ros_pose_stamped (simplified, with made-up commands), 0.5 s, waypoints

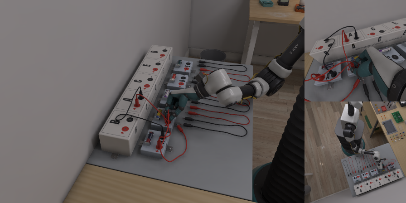R 567 -408 874, 70 9 -71, 9 -100 -4, 1, tips 15 36 125, 16 57 126, 7 45 63, -10 43 56, -22 42 51. Base. Camera 1112 161 1576, -49 -60 -63, -77 64 -2
pose: {position: {x: 0.5674, y: -0.4082, z: 0.8745}, orientation: {x: -0.925, y: -0.032, z: -0.377, w: 0.036}}
gripper: {position: 0.0005}
thumb: {thumb_x: 0.0155, thumb_y: 0.0355, thumb_z: 0.1245}
index: {index_x: 0.0158, index_y: 0.0570, index_z: 0.1260}
middle: {middle_x: 0.0066, middle_y: 0.0450, middle_z: 0.0635}
ring: {ring_x: -0.0099, ring_y: 0.0426, ring_z: 0.0561}
little: {little_x: -0.0219, little_y: 0.0419, little_z: 0.0511}
base: {forward: 0.0000, left: 0.0000, turn_left: 0.000}

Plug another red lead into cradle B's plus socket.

pose: {position: {x: 0.5677, y: -0.4082, z: 0.8709}, orientation: {x: -0.926, y: -0.046, z: -0.373, w: 0.041}}
gripper: {position: 0.0000}
thumb: {thumb_x: 0.0175, thumb_y: 0.0615, thumb_z: 0.1135}
index: {index_x: 0.0207, index_y: 0.0310, index_z: 0.1140}
middle: {middle_x: 0.0066, middle_y: 0.0450, middle_z: 0.0625}
ring: {ring_x: -0.0099, ring_y: 0.0427, ring_z: 0.0556}
little: {little_x: -0.0214, little_y: 0.0412, little_z: 0.0512}
base: {forward: -0.0001, left: 0.0000, turn_left: 0.000}
